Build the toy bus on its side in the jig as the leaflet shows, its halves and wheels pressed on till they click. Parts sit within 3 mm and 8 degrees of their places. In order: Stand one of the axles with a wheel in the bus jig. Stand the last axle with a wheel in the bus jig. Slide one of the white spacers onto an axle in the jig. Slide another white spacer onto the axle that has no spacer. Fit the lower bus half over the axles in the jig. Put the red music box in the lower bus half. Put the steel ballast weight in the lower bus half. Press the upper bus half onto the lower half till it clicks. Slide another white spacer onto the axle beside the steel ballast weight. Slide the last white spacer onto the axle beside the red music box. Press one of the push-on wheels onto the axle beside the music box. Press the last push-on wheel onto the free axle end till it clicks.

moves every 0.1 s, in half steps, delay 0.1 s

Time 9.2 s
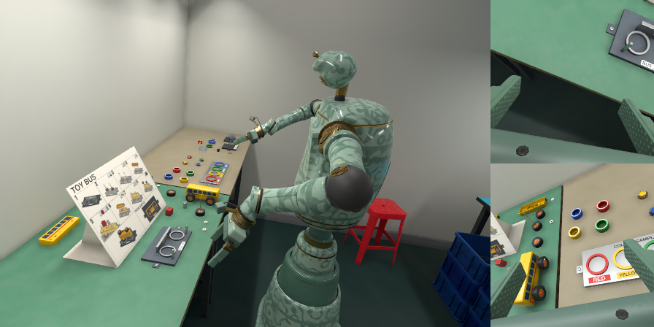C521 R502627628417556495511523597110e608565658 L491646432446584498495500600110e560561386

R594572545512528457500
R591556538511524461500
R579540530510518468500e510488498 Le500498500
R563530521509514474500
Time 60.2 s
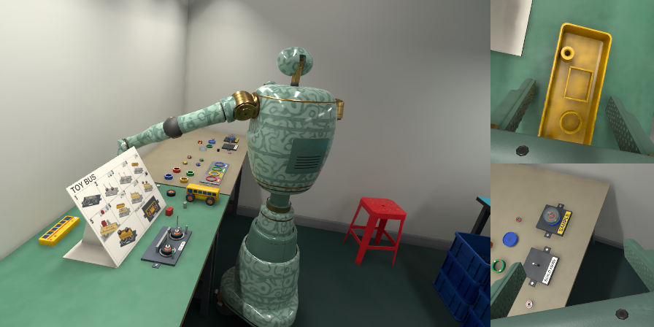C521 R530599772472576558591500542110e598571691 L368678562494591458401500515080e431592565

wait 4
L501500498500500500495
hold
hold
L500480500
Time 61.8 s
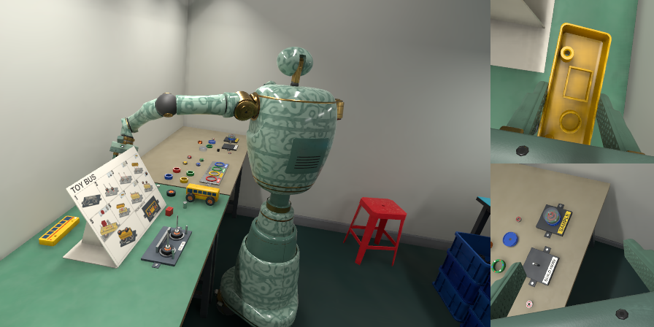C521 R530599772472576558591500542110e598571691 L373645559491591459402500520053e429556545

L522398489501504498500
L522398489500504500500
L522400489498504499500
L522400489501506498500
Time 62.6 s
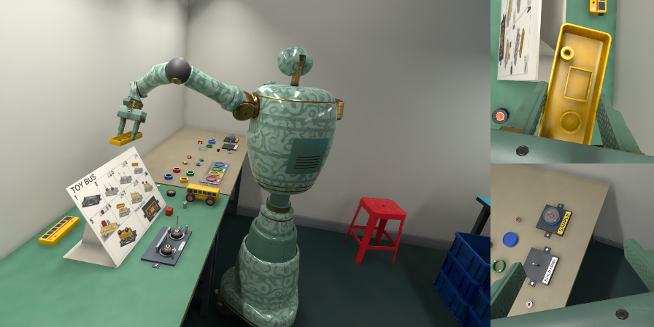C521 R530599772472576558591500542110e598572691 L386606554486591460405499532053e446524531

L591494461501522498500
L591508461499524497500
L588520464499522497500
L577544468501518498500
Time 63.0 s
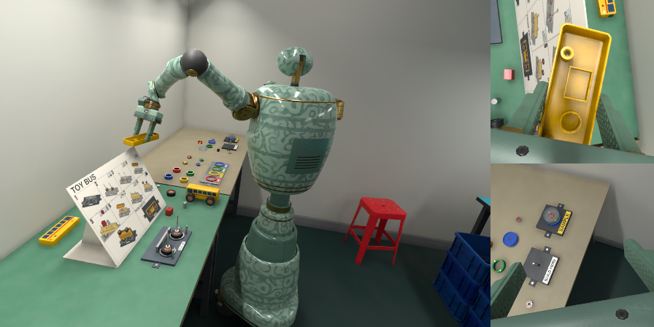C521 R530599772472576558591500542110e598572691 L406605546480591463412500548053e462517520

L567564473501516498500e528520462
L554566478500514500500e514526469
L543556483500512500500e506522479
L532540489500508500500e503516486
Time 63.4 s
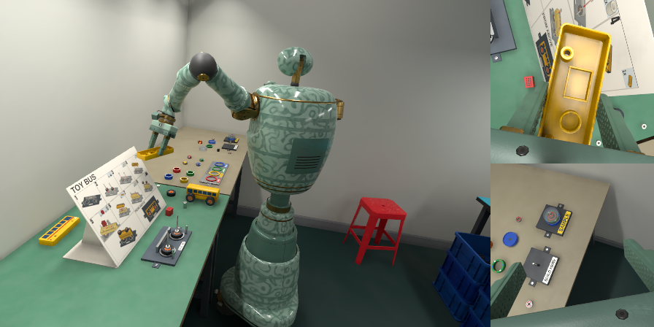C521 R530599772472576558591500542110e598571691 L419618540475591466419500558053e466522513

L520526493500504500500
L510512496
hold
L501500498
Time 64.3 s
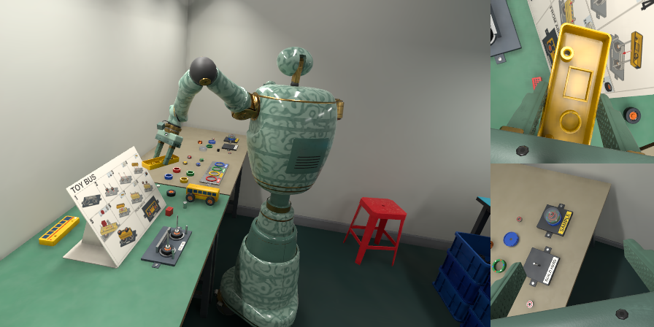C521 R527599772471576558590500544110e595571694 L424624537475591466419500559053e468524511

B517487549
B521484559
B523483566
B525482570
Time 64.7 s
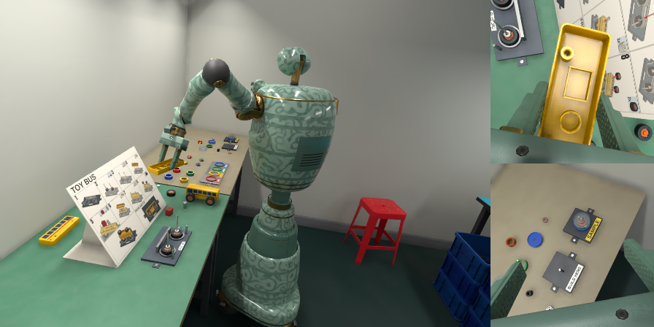C521 R504599774464576554583500556110e583572704 L434623527480591463412500548053e480524507

B525482570
B523483566
B521484559
B518487550
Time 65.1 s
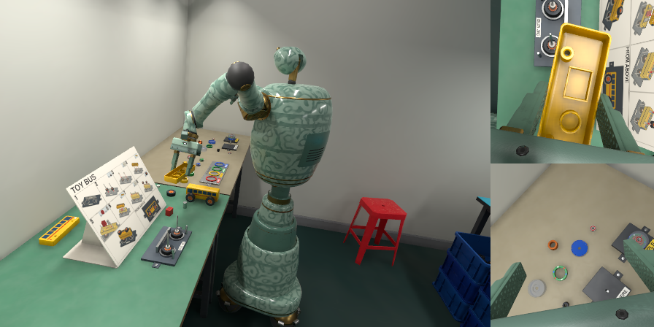C521 R463599770452576544568500574110e554571721 L453623513489591459403500526053e504524504

B513490537
B508494523
hold
hold
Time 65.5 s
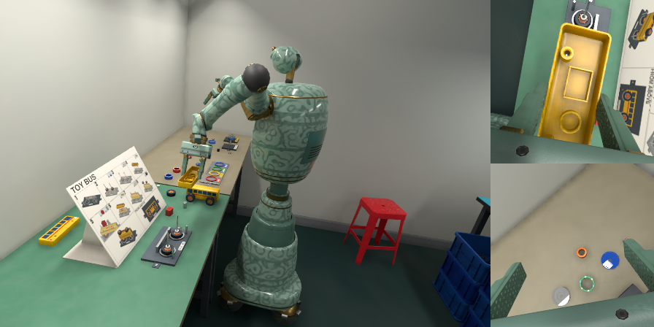C521 R447599765448576539560500580110e544571725 L462623508493591458401500516053e512524505

hold
hold
hold
E503500
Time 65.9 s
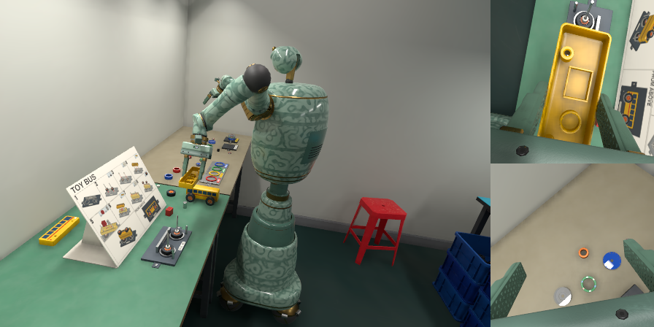C521 R447599765448576539560500580110e545571725 L462623508493591459401500516053e512524505

E521501
E552503
E584505
E607506
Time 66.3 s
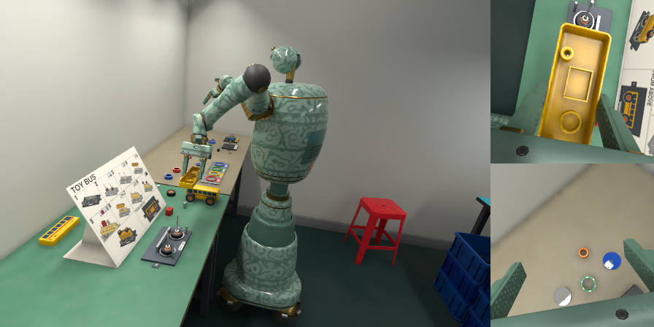C521 R447599765448576539560500580110e545571725 L462623508493591459401500516053e512524505

E612506
E597505
E566503
hold
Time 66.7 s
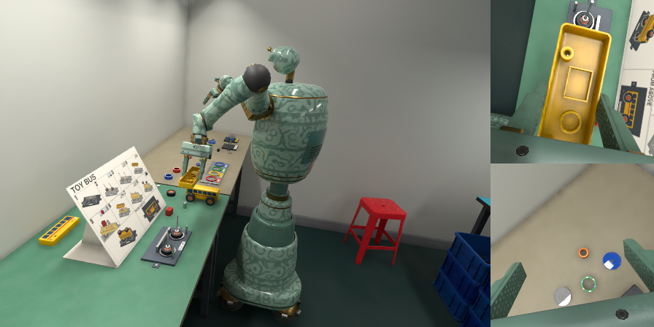C521 R447599765448576539560500580110e545571725 L462623508493591459401500516053e512524505

hold
hold
hold
hold
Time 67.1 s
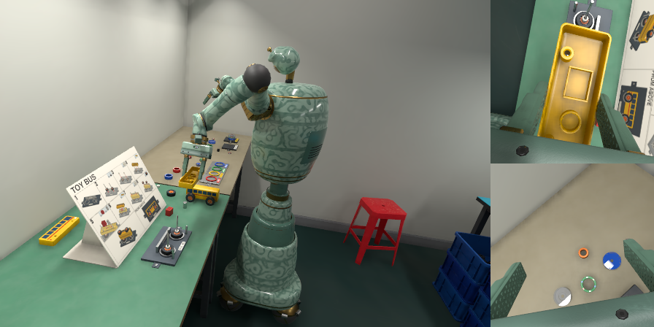C521 R447599765448576539560500580110e545571725 L462623508493591459401500516053e512524505

hold
L491508484
L479520467
L468530451500498500500
L460538440e475536487
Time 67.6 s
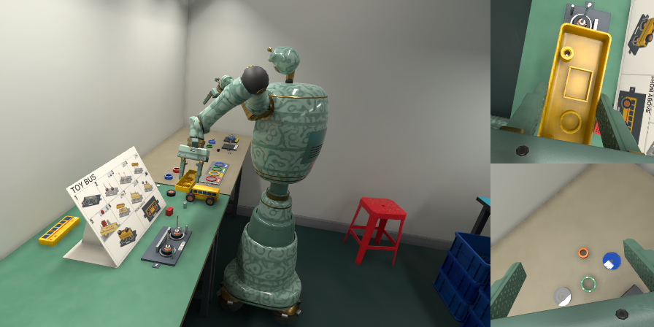C521 R447599765448576539560500580110e545571725 L457628502494591459401500516053e508527504

L455542432500498500500e471542485
L453544426e466542489
L451544424498498502500e462544491
L451544426498496502500e462546493
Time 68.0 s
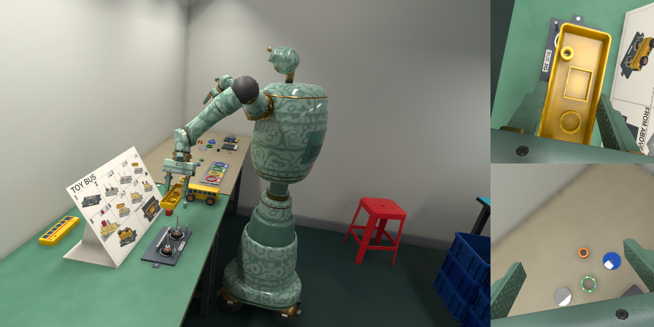C521 R447599765448576539560500580110e545572725 L447638485495591458401501514053e501537501

L457540436
L464536445
L477530467
L489524486
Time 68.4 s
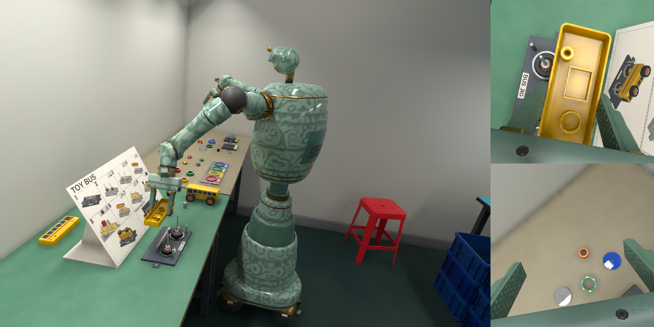C521 R447599765448576539560500580110e545571725 L439646474495591458401500513053e494543501

L498514496
hold
hold
hold
L518500501500498500500
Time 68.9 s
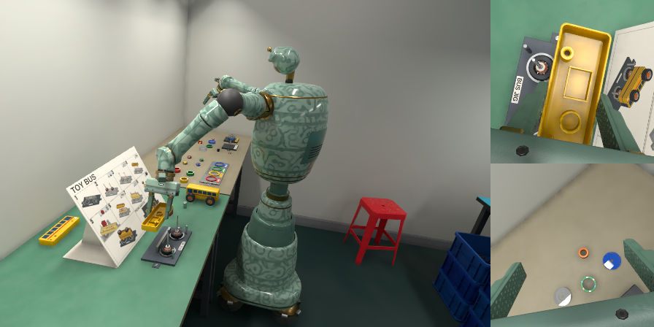C521 R447599765448576539560500580110e545571725 L439648473494591458401500513053e491546501

L534502505
L540502506
L538502505500498500500
L526508503
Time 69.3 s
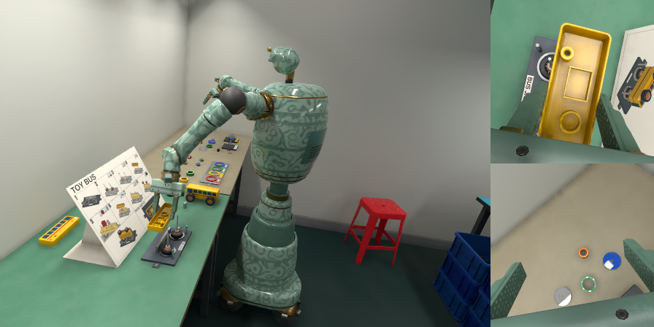C521 R447599765448576539560500580110e545571725 L446649474495590458401500512053e495543501

L514512501
L506514502e498510498
L502516500e496514498
L500524500e486518501
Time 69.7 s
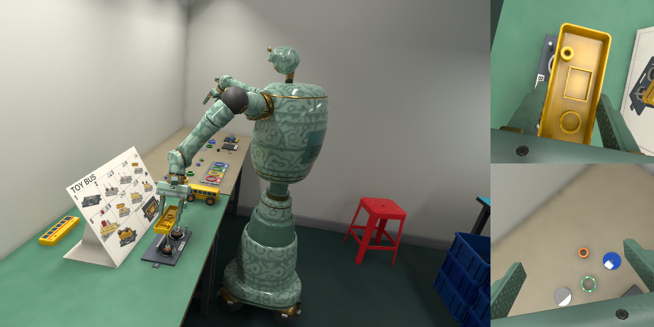C521 R447599765448576539560500580110e545571725 L448652475495590458401500511053e495545500

L500534500e478520503
L500538500e478524503
L500538500e480526503
L500536500
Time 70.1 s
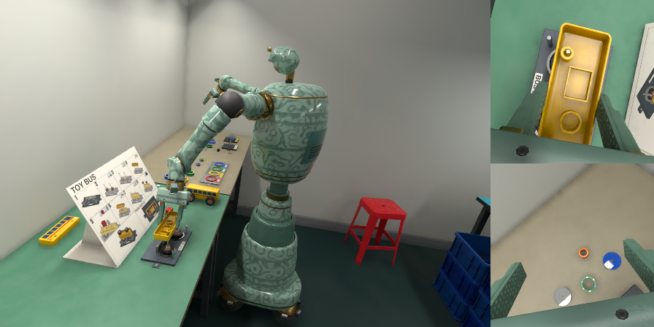C521 R447599765448576539560500580110e545572725 L448660474495590458401500511053e490550501

L500534500
L502528500
L502520500
L500510502
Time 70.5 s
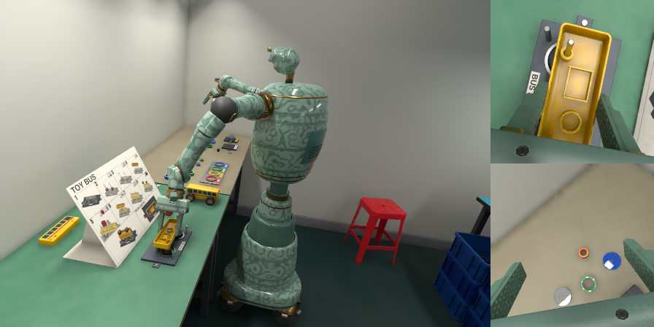C521 R447599765448576539560500580110e545572725 L448667474495590458401500511053e486554502

hold
hold
hold
L502500498500500500513
hold
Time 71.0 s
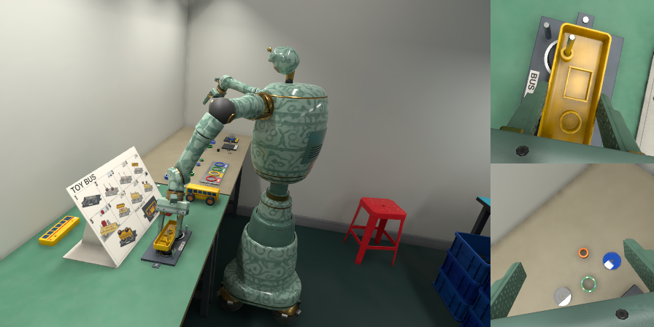C521 R447599765448576539560500580110e545572725 L448668475495590458401500512053e485554502

hold
L500498500
L500486502
L500466502
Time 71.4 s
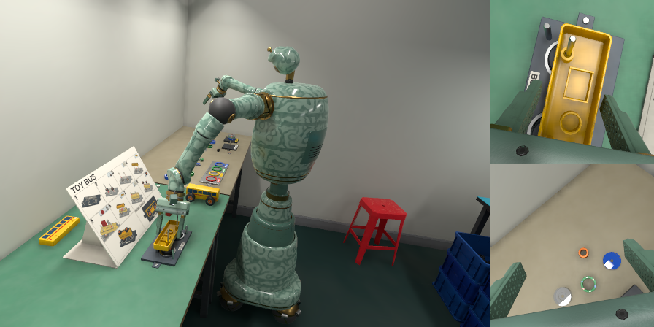C521 R447599765448576539560500580110e545572725 L448667474495590458401500512066e486553502

L507458522
L516464553498504500500e534476491
L519474579496508500497e526486493
L520484595496508500500e504494500
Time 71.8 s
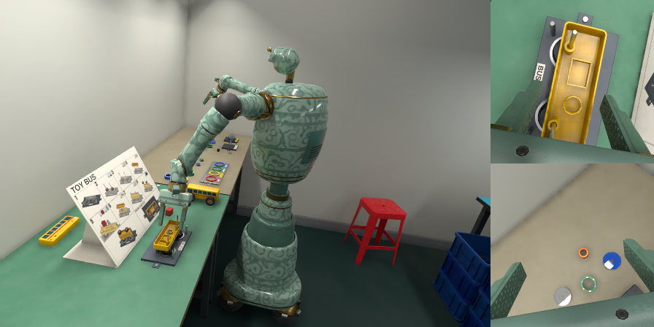C521 R447599765448576539560500580110e545571725 L450659482494590457401500513066e492548500

L512492604496508500493e486504505
L500494604494508500500e472516507
L490494604496508500491
L484492605496508500500
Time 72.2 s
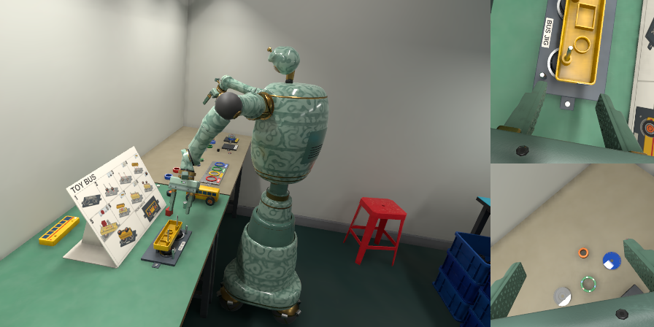C521 R447599765448576539560500580110e545571725 L452657505491588454402500520047e487550502

L476492601496508500500
L464494597496508500500
L457500586496508500500
L459508568496506500500
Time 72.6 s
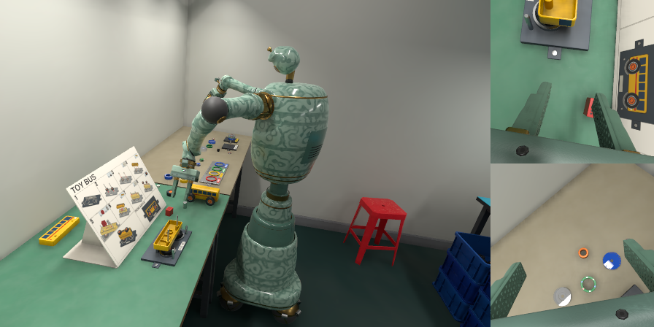C521 R447599765448576539560500580110e545571725 L445656528488587452403501526047e473558509

L468518541498504502500
L482524509
L494520492
hold
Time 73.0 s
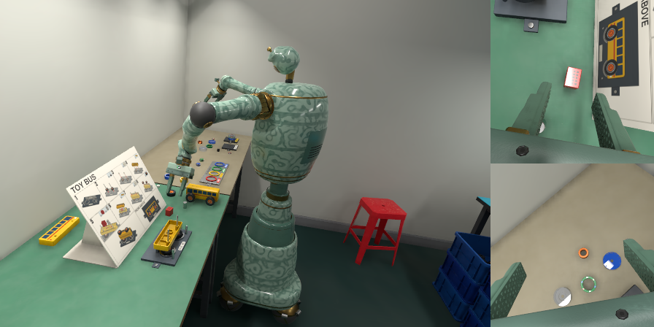C521 R447599765448576539560500580110e545571725 L439659535486586451404501528047e467562513

L500502498
hold
hold
L498516488
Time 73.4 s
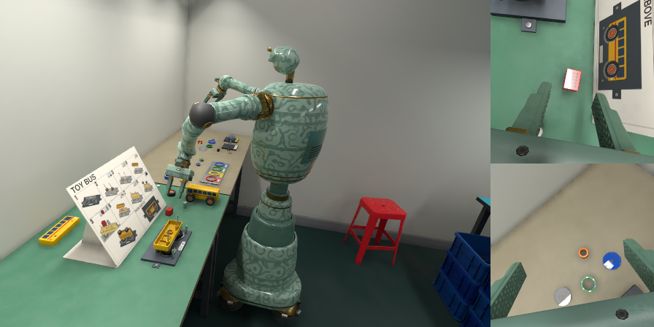C521 R447599765448576539560500580110e545571725 L439661534486586451404500528047e467562513

L493534478498500500500
L491542474
L491542474
L493534478
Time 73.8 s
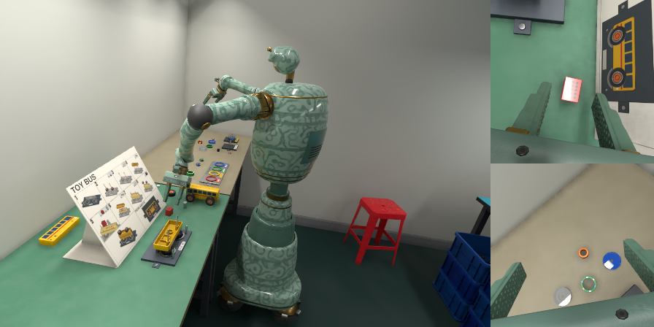C521 R447599765448576539560500580110e545571725 L437670529486585450404501528047e464565516

L497526486
L500514492
L500504496
hold
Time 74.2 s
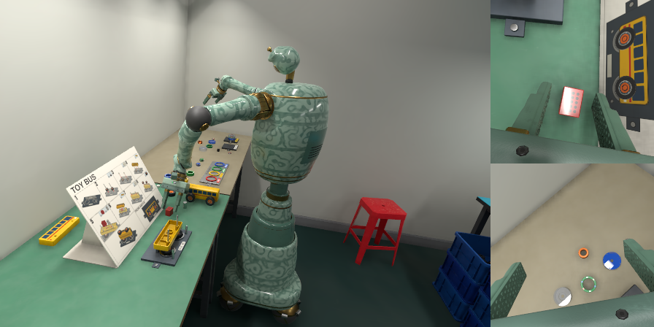C521 R447599765448576539560500580110e545571725 L437673526486585450404501528047e463567517

L500500500
L500500500500500500469
hold
hold
hold
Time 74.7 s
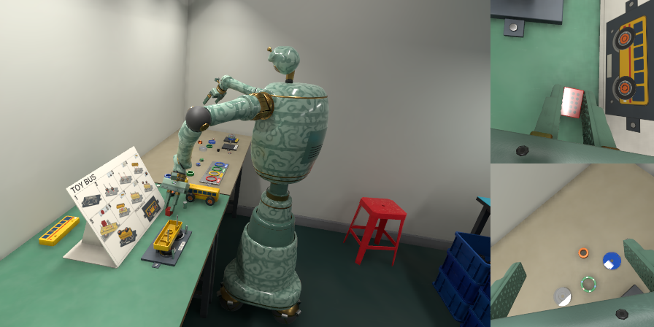C521 R447599765448576539560500580110e545571725 L437673526486585450404501528021e463567517

hold
L502498500500500500494
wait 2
L502482498
L502462490
L507456466500496500500
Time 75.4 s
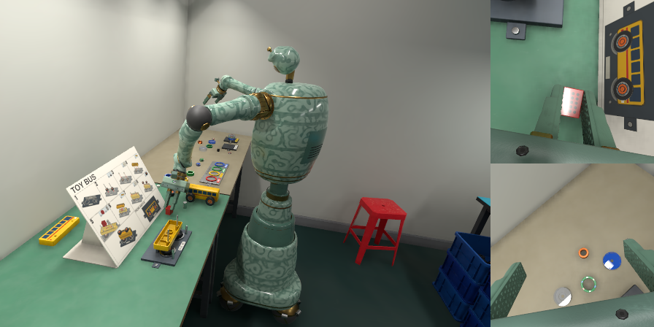C521 R447599765448576539560500580110e545571725 L437669525486586450404501528021e466564515

L512456441500494500500e548464460
L515458425500494500500e556462460
L517462417500494500500e559462464
L517462411500494500500
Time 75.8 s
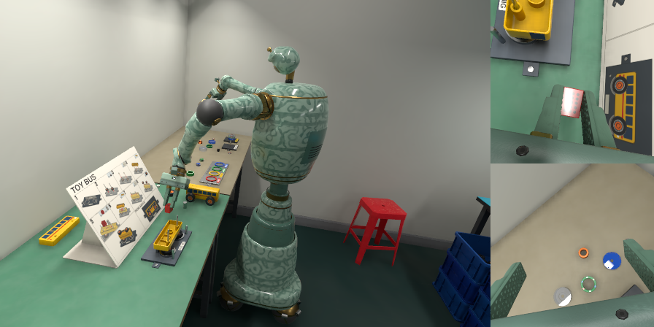C521 R447599765448576539560500580110e545571725 L439660510488586450403501524021e477555506

L517462411500492500500
L517462411500492500500
L517464413500494500500
L517462413500494500500e549474486
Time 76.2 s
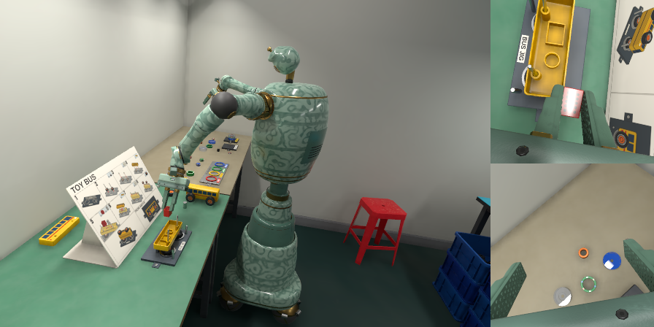C521 R447599765448576539560500580110e545571725 L443652490491586450402501519021e489547502

L517464413500492500500e548478488
L517474413500492500500e534484493
L515488423500494500500e516492497
L508520452e498514498
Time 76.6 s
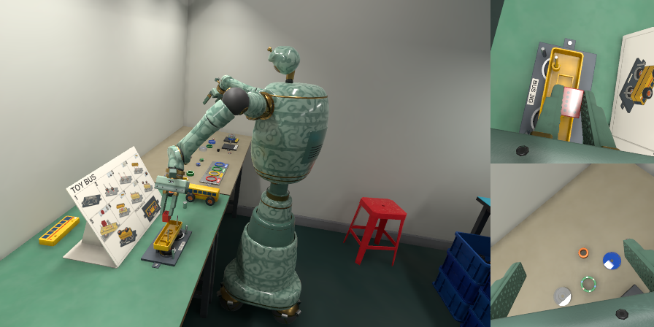C521 R447599765448576539560500580110e545571725 L446646472494586450401501513021e497543500

L501548484
L500548498
L500532502
L502514502
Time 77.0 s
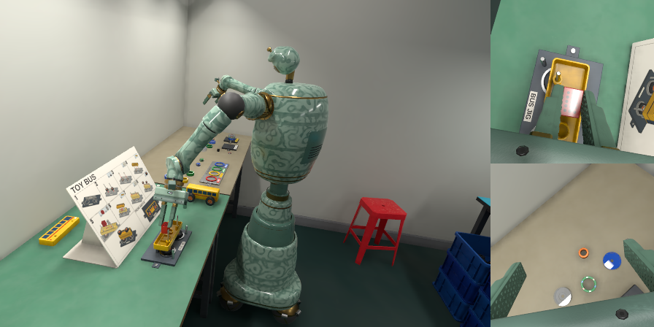C521 R447599765448576539560500580110e545571725 L446656469494586449401501513021e492549500

hold
hold
L500500500
L500502500
L500512500500498500500
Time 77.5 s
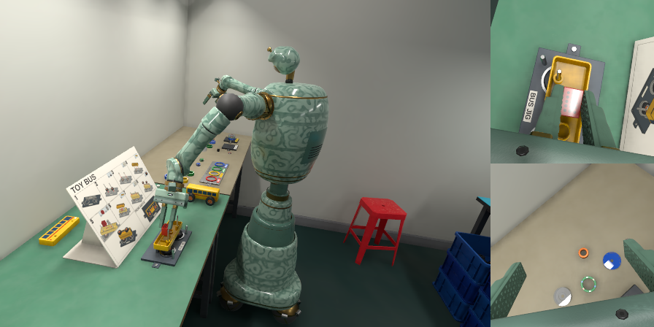C521 R447599765448576539560500580110e545571725 L447656469494586449401501513021e491549501

L500522500500496500500
L500522500
L500518502
L502514502
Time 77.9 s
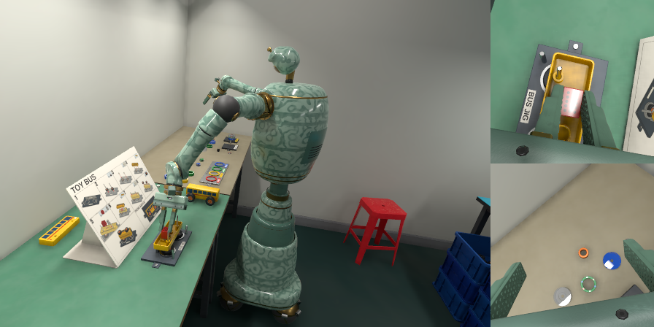C521 R447599765448576539560500580110e545571725 L446661469495586449401501511021e488552502

L502512500
L500508500
hold
hold
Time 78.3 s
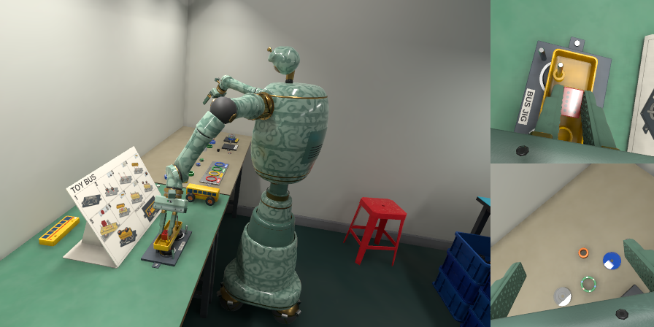C521 R447599765448576539560500580110e545571725 L447663470495586449401501511021e486553502

L502500500500498500510
L502500500500498500509
L500496500
L500480506
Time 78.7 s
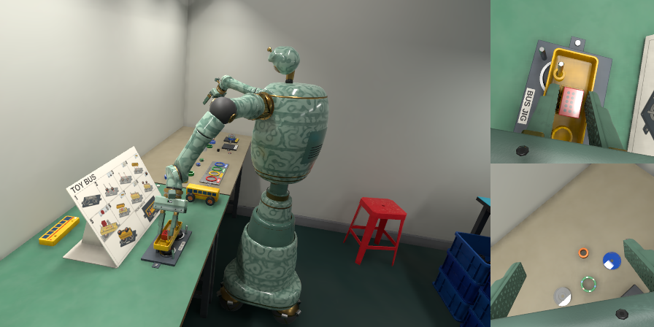C521 R447599765448576539560500580110e545571725 L447663470495586449401501510030e486553502

L501466516500504500500e528482491
L490464538500516500500e530482491
L472472561500528502500e518486495
L459486576500540502500e502496500
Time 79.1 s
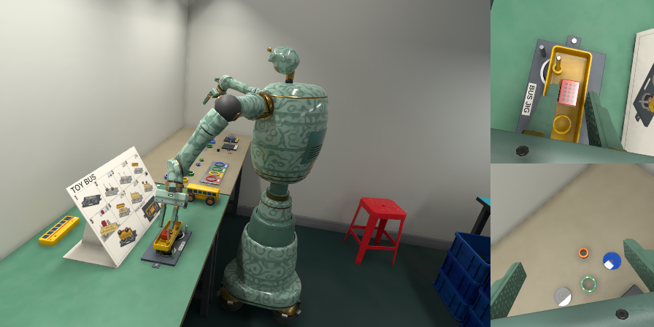C521 R447599765448576539560500580110e545571725 L445657476491586450402501519030e491549501

L453500584500548500500e492504502
L456506590500552500500e484510505
L468506591500554500506e490510502
L486506591500554500500
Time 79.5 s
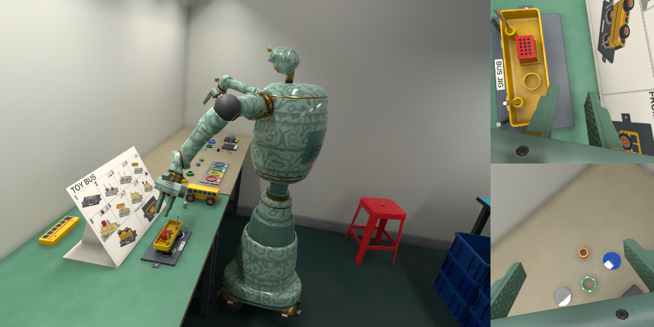C521 R447599765448576539560500580110e545571725 L435656495473586456415501553030e489551501

L502508590500556502511
L509508588502556500500
L515506587502556500503
L525506585502556500500e506504498
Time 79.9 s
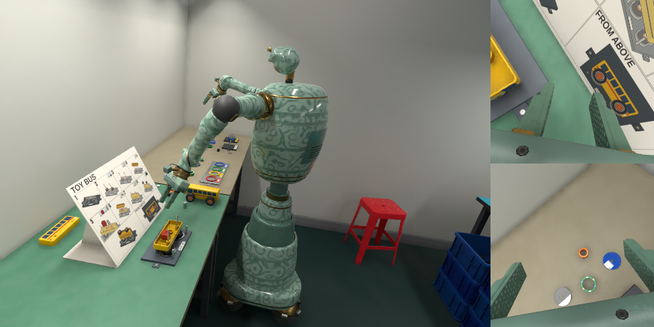C521 R447599765448576539560500580110e545571725 L435658515458586472446501584044e488551501

L537506583502554500500e510506496
L553506576500552502500e510506496
L565504570500550502500
L562504562502546500500e496494502
